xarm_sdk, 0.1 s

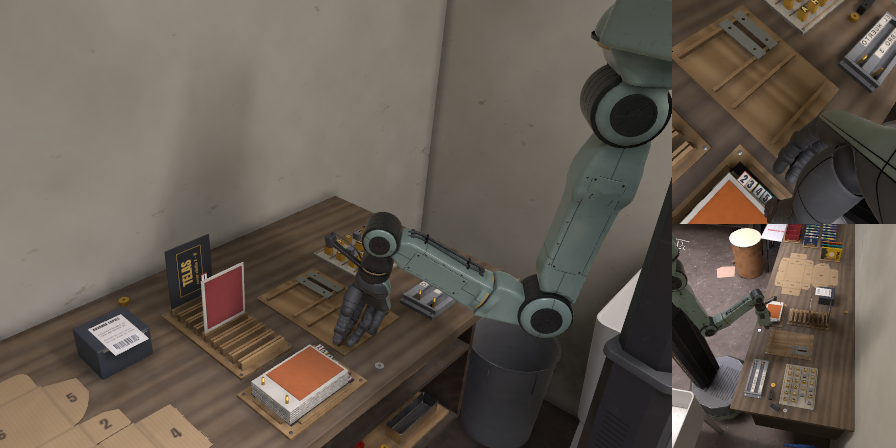R 379 314 74, -9 58 -81, 35 -74 -57, 30, tips 19 31 148, 30 81 150, 8 80 150, -13 48 79. Base. Camera -426 928 899, 71 -51 -48, -57 -82 3
arm.set_servo_cartesian([378.7, 314.2, 74.5, -144.6, -8.0, 19.7])
arm.set_gripper_position(223)
arm.move_thumb(19.4, 31.3, 148.5)
arm.move_index(30.5, 80.9, 150.1)
arm.move_middle(7.8, 80.3, 150.0)
arm.move_ring(-13.3, 48.5, 79.4)
base.move(0.0, 0.0, 0.0)

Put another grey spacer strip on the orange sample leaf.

arm.set_servo_cartesian([379.4, 303.5, 74.9, -147.1, -8.0, 25.6])
arm.set_gripper_position(221)
arm.move_thumb(19.6, 30.9, 148.4)
arm.move_index(30.5, 81.0, 149.5)
arm.move_middle(7.7, 80.3, 149.9)
arm.move_ring(-13.3, 48.1, 79.3)
